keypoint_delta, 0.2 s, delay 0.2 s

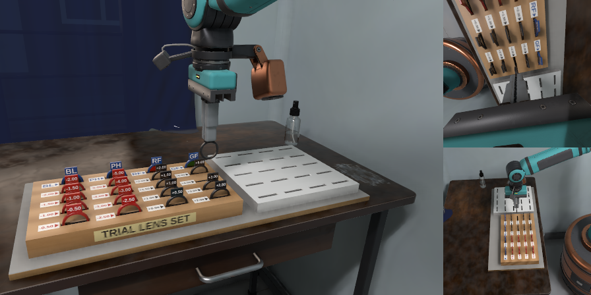R -14 202 609, 0 100 0, -41 0 91, 2. Camera 338, 2 35 94, 100 -4 0

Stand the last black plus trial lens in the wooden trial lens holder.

R496504495496501503500501495
